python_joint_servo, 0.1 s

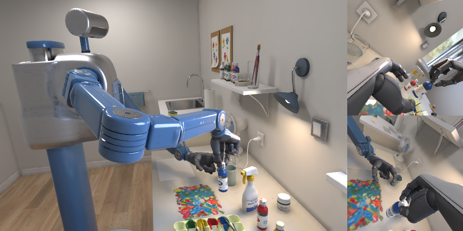R joints 69 66 -84 115 75 -45 -1, 652 -262 255, 1 -2 -100, 63 77 -1, 15, tips 21 48 176, 34 82 177, 8 85 177, -14 61 79, -31 59 72. L joints 25 31 -67 90 34 14 91, 632 -107 152, -4 -100 -3, -100 4 1, 74, tips 21 -19 177, 34 -114 178, 9 -114 178, -14 -57 94, -30 -56 85. Torso joints 509. Camera 363 -1206 754, 8 96 -26, 99 -10 -7
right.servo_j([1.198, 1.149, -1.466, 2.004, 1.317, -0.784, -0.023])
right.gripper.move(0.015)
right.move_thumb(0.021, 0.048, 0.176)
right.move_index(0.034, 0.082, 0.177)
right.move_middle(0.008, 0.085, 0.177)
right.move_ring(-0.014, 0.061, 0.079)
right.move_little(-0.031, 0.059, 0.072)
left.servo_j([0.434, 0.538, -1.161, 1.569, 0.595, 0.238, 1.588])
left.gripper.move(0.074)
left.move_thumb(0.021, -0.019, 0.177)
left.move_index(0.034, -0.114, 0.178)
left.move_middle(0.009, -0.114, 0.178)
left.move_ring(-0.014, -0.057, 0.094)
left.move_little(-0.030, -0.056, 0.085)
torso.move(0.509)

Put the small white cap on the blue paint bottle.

right.servo_j([1.180, 1.056, -1.477, 1.937, 1.535, -0.801, -0.417])
right.gripper.move(0.001)
right.move_thumb(0.024, 0.084, 0.162)
right.move_index(0.030, 0.063, 0.170)
right.move_middle(0.008, 0.066, 0.168)
left.gripper.move(0.073)
left.move_middle(0.008, -0.114, 0.178)
left.move_ring(-0.014, -0.057, 0.093)
left.move_little(-0.030, -0.056, 0.084)
